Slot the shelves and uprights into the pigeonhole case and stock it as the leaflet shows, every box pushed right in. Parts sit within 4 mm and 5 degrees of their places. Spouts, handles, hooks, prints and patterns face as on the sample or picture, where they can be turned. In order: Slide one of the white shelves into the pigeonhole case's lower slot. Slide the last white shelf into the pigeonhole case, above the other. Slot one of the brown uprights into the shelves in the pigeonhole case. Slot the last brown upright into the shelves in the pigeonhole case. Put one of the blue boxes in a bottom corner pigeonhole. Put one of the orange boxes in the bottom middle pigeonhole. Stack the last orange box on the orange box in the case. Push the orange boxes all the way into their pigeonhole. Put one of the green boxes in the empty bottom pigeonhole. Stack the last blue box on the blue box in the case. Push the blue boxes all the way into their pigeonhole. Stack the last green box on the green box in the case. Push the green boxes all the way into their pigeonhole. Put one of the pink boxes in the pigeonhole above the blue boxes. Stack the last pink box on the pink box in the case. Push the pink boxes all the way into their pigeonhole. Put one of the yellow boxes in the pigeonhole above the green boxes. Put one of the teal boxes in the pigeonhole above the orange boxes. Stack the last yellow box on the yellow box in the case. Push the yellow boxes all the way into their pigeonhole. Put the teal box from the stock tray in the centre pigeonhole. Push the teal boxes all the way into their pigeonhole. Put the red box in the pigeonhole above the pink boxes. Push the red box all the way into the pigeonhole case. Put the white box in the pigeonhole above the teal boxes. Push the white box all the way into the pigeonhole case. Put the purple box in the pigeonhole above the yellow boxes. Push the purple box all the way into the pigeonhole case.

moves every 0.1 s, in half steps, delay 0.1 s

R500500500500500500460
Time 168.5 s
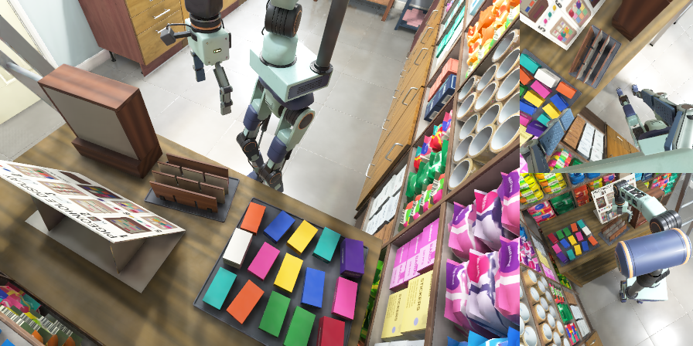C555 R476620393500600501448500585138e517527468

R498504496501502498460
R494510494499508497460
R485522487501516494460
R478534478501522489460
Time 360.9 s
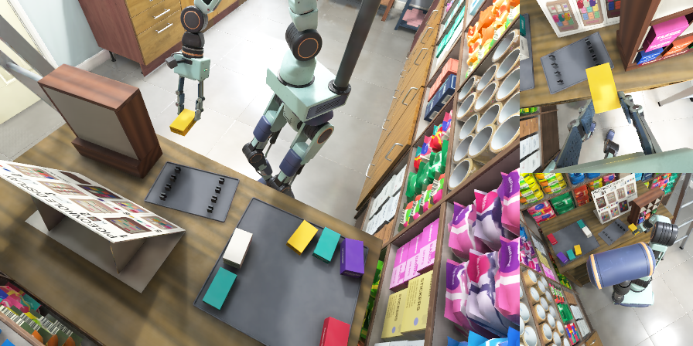C555 R448662426487593465408501538052e519537472

R412492569
R411490567
R409490566e447526509
R407492562
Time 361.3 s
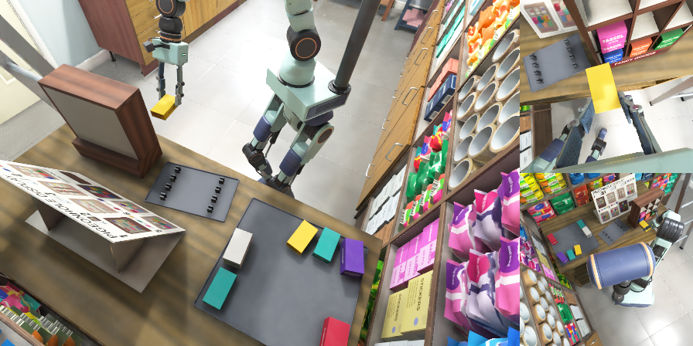C555 R430661441487593465407501538052e508541475

R404492555501498503500
R401490552
R399490544500500500500
R397492531
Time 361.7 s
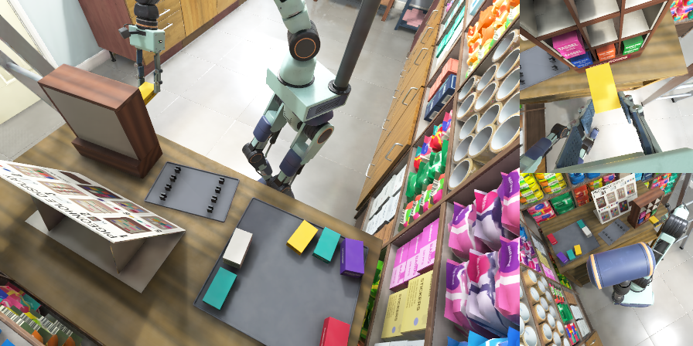C555 R409659454487593465407501537052e495549478

R396494509
R404494487501500503500
R434494471
R463496467
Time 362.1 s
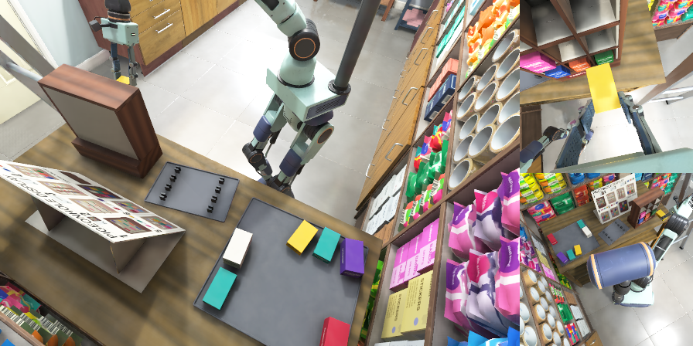C555 R387658457488593466407502536052e479563478

R484496479
R495498493
R500500500499500502500
hold
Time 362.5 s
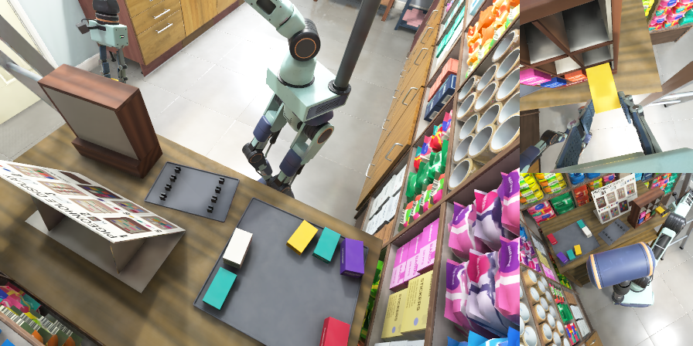C555 R382657453487593466407501537052e476567476

hold
hold
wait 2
R495502488
R489504475
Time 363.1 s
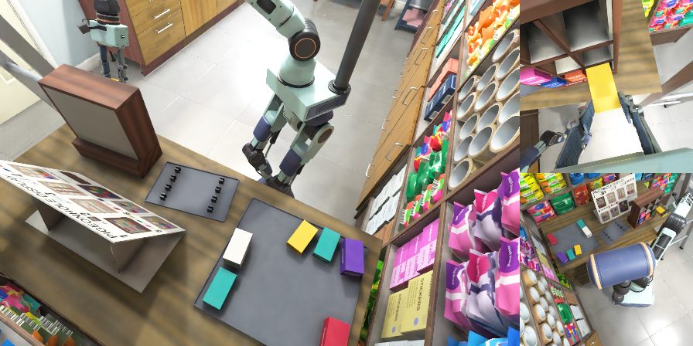C555 R382657453487593466407500536052e476566477

R483504458
R479500444
R479500440
R480500442499500502500
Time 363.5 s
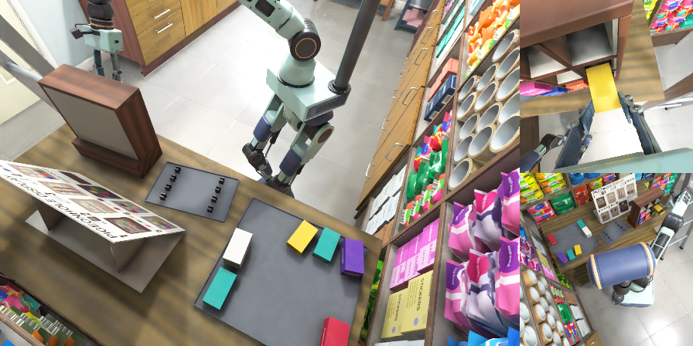C555 R379658445487593466407501536052e473570473

R484504456
R487506470
R494510487
R498510496
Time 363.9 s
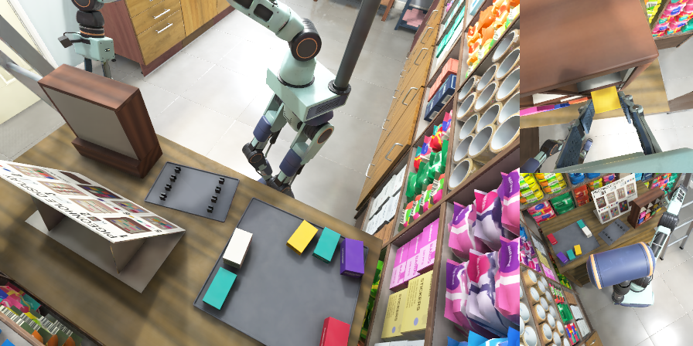C555 R375659435487593466407500536052e471575468

hold
hold
hold
R500500500498500499515
hold
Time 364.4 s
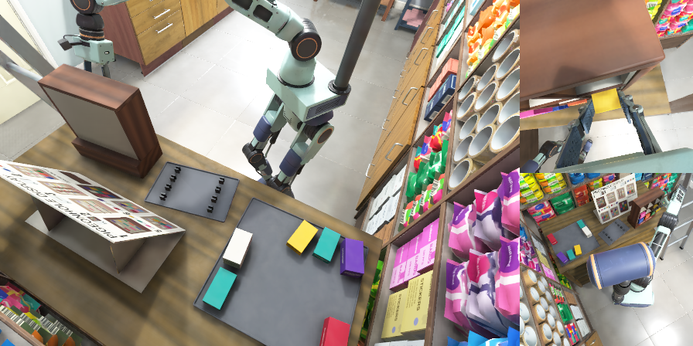C555 R375660434487593465407500536052e470576468

R500500500500500500500
hold
hold
hold
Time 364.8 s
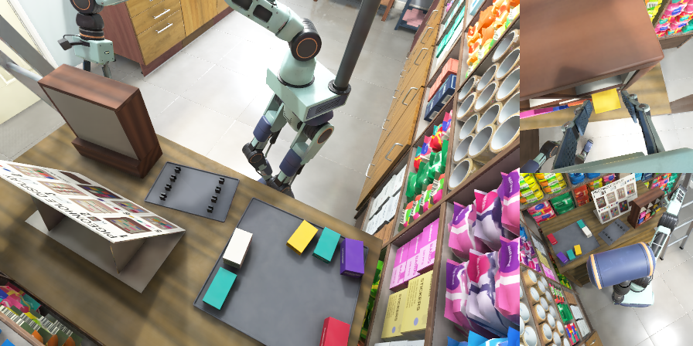C555 R375660434487593465407501536067e470576468

R503486506
R506468513
R519444523
R538434526
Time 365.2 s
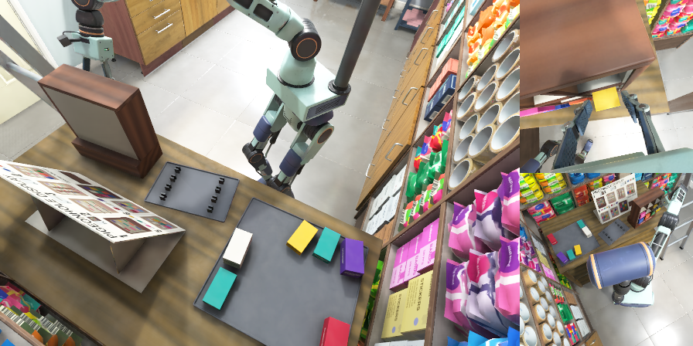C555 R375657436487593465407500536067e471574469

R569450516
R596480502
R607506485e582420494
R605516477e575436490
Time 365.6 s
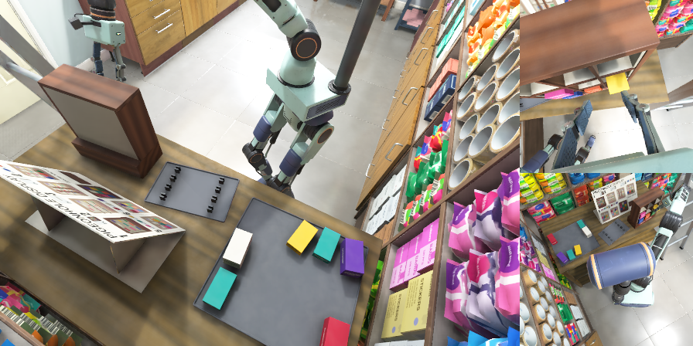C555 R389647439486593465407500537067e484558471

R603522469501500498500
R599524464501502498500
R597526456
R595526451502500497500
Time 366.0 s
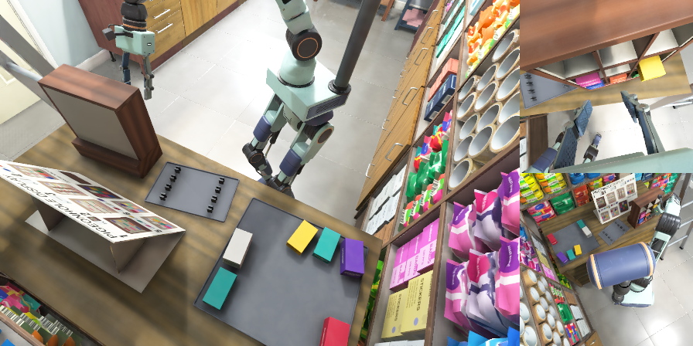C555 R411651432485593465407499537067e500546469

R594526445
R588524442502500497500
R587524437
R584524433501500498500
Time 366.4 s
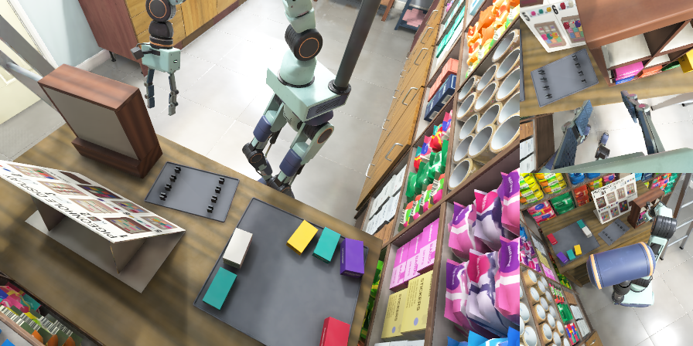C555 R431656421486593466407500538067e510541467

R581524431
R577522426
R574522423
R571520421500502500500
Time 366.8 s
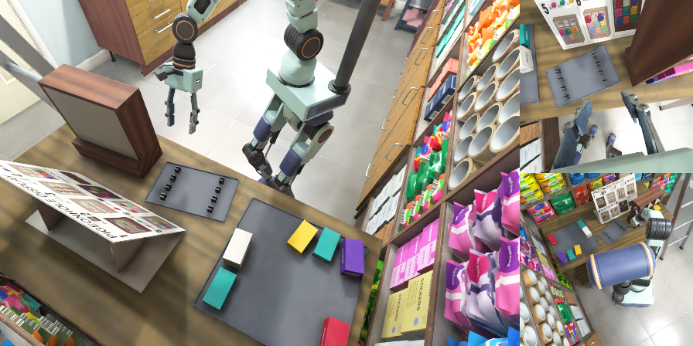C555 R449662405486593467407500538067e517539463

R568518417
R566518413497500501500
R561518413496500500500
R559516409496500500500
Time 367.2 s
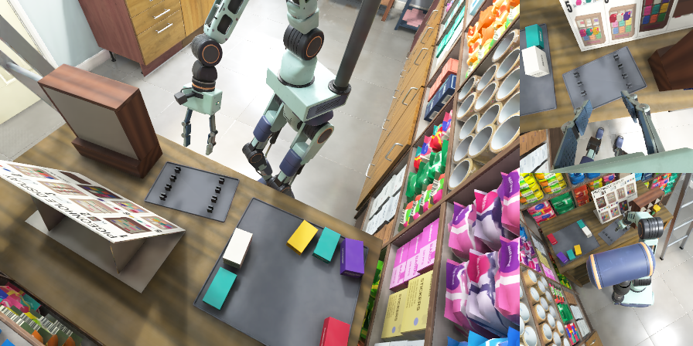C555 R464666387485593467408499539067e520539455

R555514407495500501500
R552514405495500501500
R548512403495502501500
R546512400495500501500
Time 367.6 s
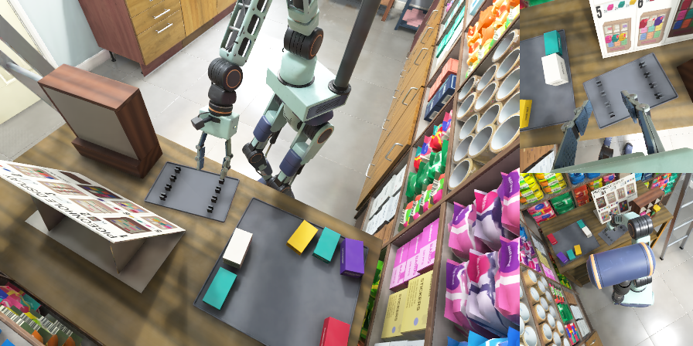C555 R476669367485592464408500539067e523542444

R544512399495500501500
R539512400495500501500e533532434
R535512398494500503500e533536434
R533512394494500503500
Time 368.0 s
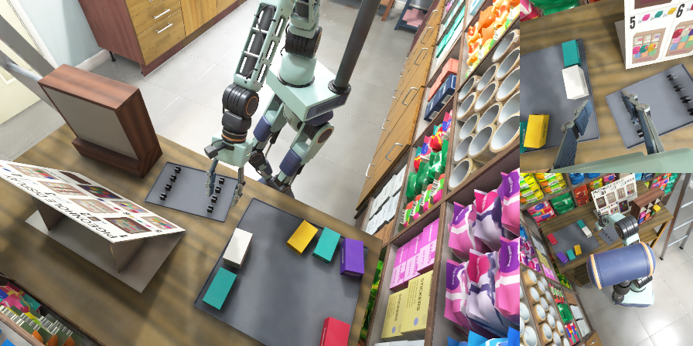C555 R485672346483591461408500540067e528549430

R528512394495502501500
R522514397495502501500
R517520397
R510524406496500502500
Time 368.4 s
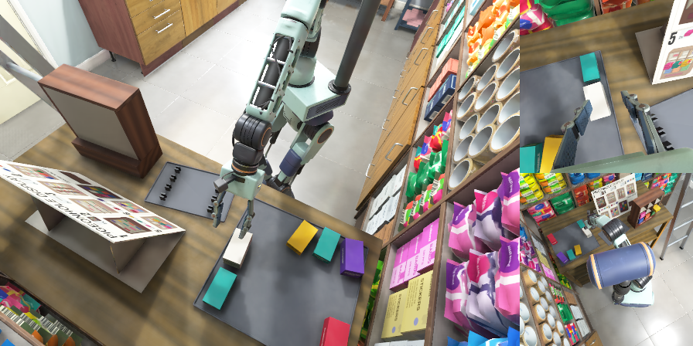C555 R491675323482589459409500541067e534559415

R502526432
R500522461
R496512484
hold
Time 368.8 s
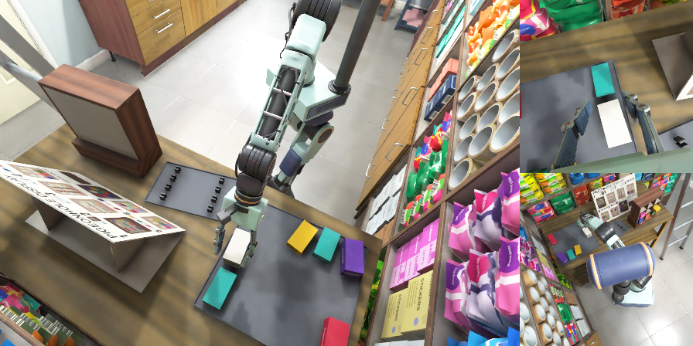C555 R492681307481589458409499541067e535570405

hold
hold
hold
R500500500
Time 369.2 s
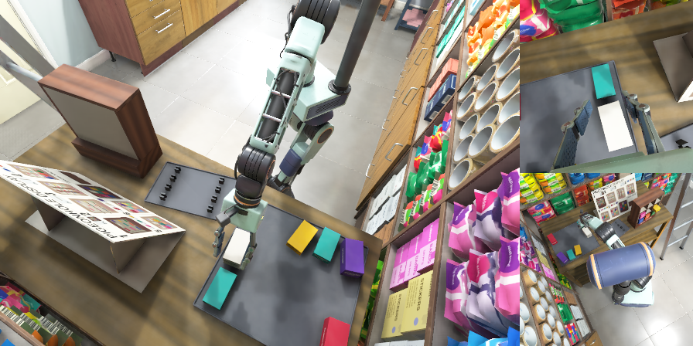C555 R492681307481588457409500541067e535571405

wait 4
R499502490503500499500
R495508481506502497500
R492526477510502494500
R491542479513502494500
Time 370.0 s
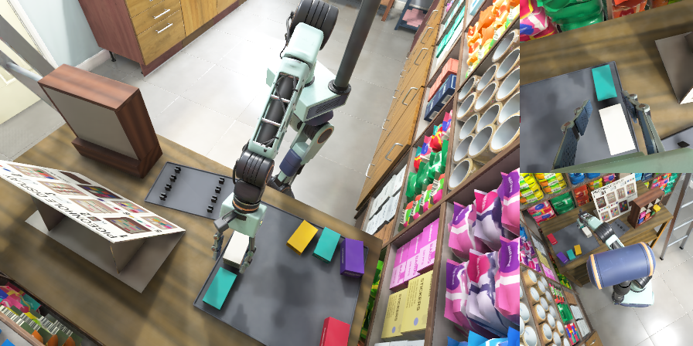C555 R491682304482590460409500541067e535574403

R493546480509502496500
R494542483504502498500
R495538485
R494534487
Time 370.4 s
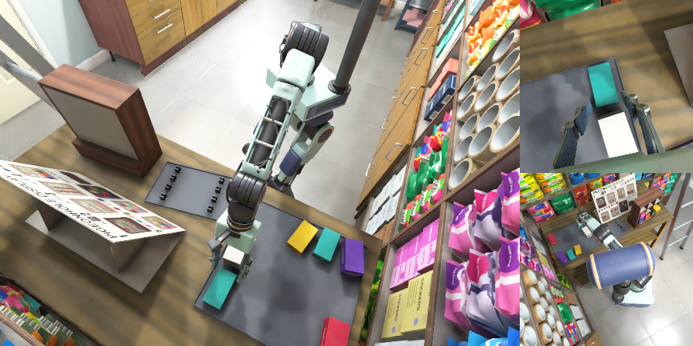C555 R490692300484593466410500543067e531586397

R496524491
R499512495
hold
hold
